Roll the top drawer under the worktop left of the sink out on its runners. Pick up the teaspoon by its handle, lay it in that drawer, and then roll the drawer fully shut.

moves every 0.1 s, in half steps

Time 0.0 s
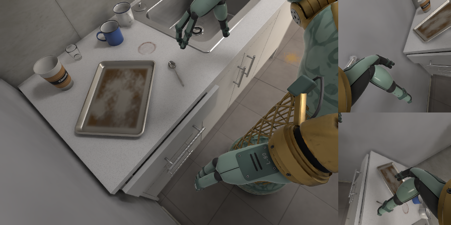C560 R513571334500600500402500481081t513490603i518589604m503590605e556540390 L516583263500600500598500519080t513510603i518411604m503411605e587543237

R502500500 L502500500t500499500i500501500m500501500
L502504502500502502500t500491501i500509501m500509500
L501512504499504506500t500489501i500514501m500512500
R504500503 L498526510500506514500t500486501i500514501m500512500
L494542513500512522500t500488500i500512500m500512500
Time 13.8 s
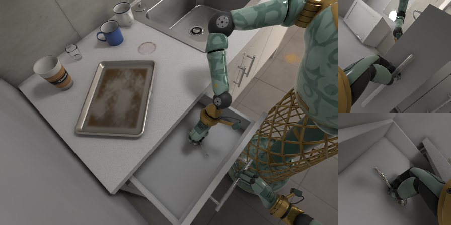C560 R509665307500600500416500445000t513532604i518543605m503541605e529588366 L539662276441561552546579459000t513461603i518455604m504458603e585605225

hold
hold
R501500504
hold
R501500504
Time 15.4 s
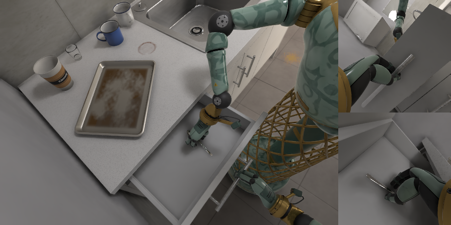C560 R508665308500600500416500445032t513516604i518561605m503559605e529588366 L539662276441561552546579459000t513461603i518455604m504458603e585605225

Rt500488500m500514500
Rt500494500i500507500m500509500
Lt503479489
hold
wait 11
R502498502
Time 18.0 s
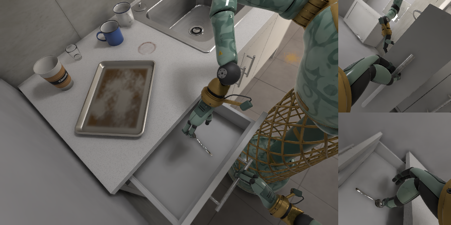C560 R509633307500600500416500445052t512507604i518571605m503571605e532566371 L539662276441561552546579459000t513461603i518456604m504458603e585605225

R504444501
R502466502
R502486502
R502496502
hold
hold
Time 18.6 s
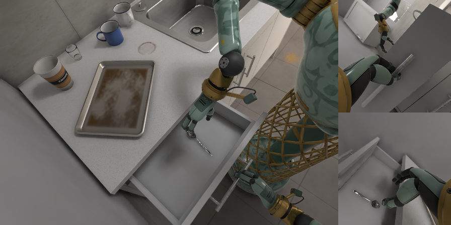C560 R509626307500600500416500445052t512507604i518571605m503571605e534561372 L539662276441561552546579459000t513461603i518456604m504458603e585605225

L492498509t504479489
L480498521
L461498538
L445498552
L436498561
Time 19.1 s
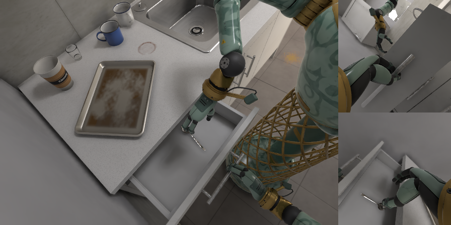C560 R509626307500600500416500445052t512507604i518571605m503571605e534561372 L531662283441561553546579460000t513461603i518456604m504458603e580607229

L433498562
R504500503 L436498561e461518540
L438498561e462518545
L438498559e460516550
L436498559e459514556
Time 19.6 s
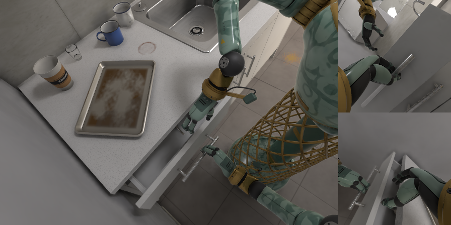C560 R509627307500600500416500445052t512507604i518571605m503571605e534561372 L512662299441561553546579459000t513461603i518456604m504458603e568611240

L436498561e462514563
L438498559
L445498552
L454498545
L466498533
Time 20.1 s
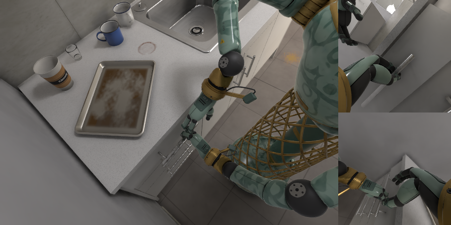C560 R509627307500600500416500445052t512507604i518571605m503571605e534560372 L496662314441561552546579459000t513461603i518456604m504458603e560614257

L476498524
L483498518
L490498513
L497498506t503477487
hold
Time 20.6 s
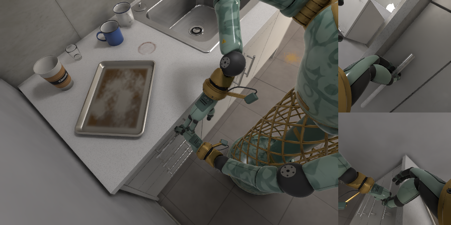C560 R510626307500600500416500445052t512507604i518571605m503571605e534560372 L491662318441561552546579460000t513461603i518457604m504460602e558616265

hold
hold
L502498500t503483491i498514493m500502499
L507496497t501494498i499505498m500501500
R502500502 Lt500501500i500499500m500499500
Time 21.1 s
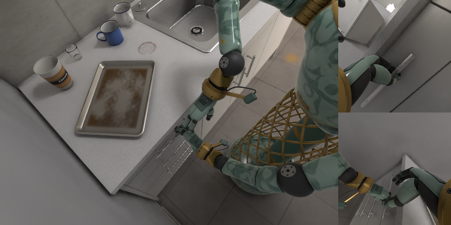C560 R509627307500600500416500445052t512507604i518571605m503571605e534561372 L491662318441561552546579459000t512462603i518456604m504459602e558615265

Lt500502500i501498500m500498500
L504498499t500503500i501497500m500496500
Lt500504500i500496500m500495500
R504500501 Lt500515501i500487501m500487502
Lt500517501i499486501m500484502
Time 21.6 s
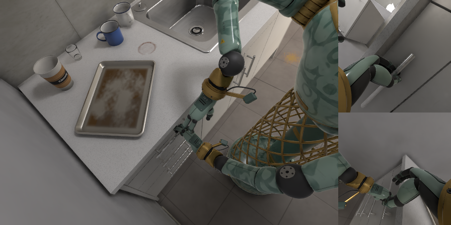C560 R509627307500600500416500445052t512507604i518571605m503571605e534560372 L491662318441561552546579459004t513468603i519450605m504453603e558615264

Lt500515501i499488500m500486502
L506496499i499494500m500491501
L513490492t500504500
L521484485t500502500
L535478471i500499500
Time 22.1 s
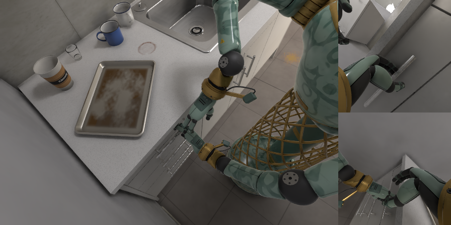C560 R509627308500600500416500445052t512507604i518571605m503571605e534560372 L493661316441561552546579459032t513483604i518438605m504438605e559614260

L549474459
L559478451e528482426
L563486449e535486433
L551492460
L532496475
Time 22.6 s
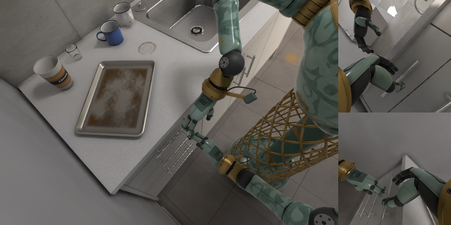C560 R509627307500600500416500445052t512507604i518571605m503571605e534561372 L507656304441561552546579459033t513484604i518437605m504438605e566609241

R502500502 L516498488
hold
hold
hold
hold
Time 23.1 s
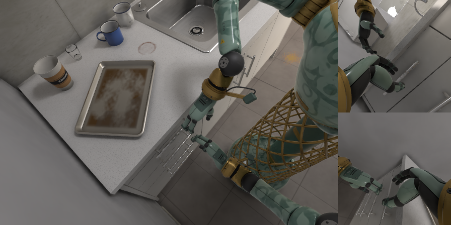C560 R509627307500600500416500445052t512507604i518571605m503571605e534561372 L508656303441561552546579459033t513484604i518437605m504438605e567608240

hold
L504500503
hold
hold
hold
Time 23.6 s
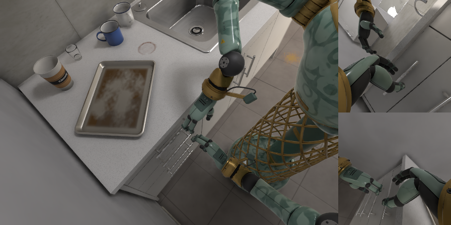C560 R509627307500600500416500445052t512507604i518571605m503571605e534560372 L509656303441561552546579459033t513484604i518437605m504438605e567608240

hold
hold
hold
hold
hold
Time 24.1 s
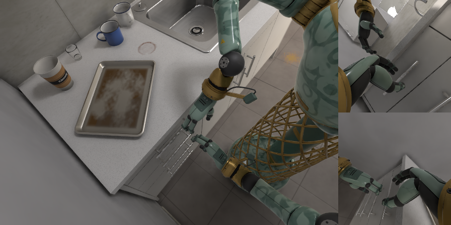C560 R509627307500600500416500445052t512507604i518571605m503571605e534560372 L509656303441561552546579459033t513484604i518437605m504438605e567608240

done
